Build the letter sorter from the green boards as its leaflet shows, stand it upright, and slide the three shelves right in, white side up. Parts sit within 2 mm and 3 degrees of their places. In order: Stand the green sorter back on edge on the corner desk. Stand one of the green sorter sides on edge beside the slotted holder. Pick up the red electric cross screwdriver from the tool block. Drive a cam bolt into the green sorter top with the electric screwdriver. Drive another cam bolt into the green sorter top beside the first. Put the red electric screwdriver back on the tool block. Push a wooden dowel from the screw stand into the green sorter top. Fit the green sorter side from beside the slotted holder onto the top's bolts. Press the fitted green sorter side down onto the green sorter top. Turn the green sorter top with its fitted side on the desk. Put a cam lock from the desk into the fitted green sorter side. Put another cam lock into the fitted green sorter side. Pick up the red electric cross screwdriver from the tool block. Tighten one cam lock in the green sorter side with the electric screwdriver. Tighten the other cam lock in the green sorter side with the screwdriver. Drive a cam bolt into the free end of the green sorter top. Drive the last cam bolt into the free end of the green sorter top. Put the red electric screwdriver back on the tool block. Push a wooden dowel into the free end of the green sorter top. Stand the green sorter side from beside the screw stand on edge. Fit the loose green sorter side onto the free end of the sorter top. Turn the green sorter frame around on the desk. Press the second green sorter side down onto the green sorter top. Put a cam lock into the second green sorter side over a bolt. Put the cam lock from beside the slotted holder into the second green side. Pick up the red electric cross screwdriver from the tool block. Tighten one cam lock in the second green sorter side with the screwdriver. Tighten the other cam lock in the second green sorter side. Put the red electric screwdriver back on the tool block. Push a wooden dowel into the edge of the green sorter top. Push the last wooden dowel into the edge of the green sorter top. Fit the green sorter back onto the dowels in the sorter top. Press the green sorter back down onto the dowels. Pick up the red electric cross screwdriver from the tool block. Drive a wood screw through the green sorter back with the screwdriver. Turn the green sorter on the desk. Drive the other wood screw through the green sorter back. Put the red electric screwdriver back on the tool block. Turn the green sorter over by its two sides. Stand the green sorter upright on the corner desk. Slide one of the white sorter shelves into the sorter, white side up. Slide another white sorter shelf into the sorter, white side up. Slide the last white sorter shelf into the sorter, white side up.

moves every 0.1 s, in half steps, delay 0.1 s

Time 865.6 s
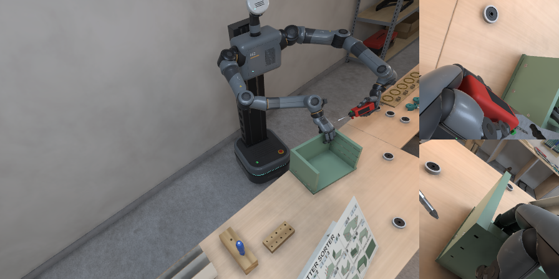C544 R610761494500600500546500411037t516522623i526576624m506575624r485573621e509710534 L661745521405521476471411535035t527478623i526427625m506427624r486434621e660689621

R486416498e486466480 L498438498486524476500
R472418494500502500500i500498500e474466478 L500438500486522476500
R446420488498504500500m500499500e452474478 L500438500486522474500
R422428485498506500500e432480481 L498438498486524474500
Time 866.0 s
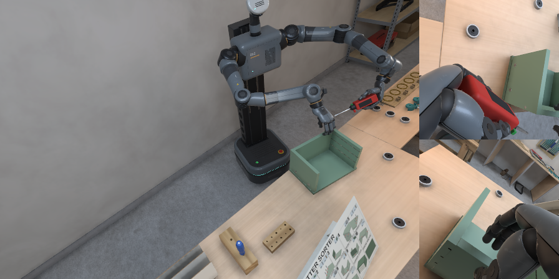C544 R604741493500600499545499411037t516520623i526573625m506573625r485573621e502703529 L662731521409539491462423552034t527478623i526427625m506427624r486434621e662681623

R410428483498508500500 L496438498486524476500
R408430481498508500500 L496438498486524476500
R408430481498508500500 L496440496486524476500
R408432483498508500500 L496444496486522476500
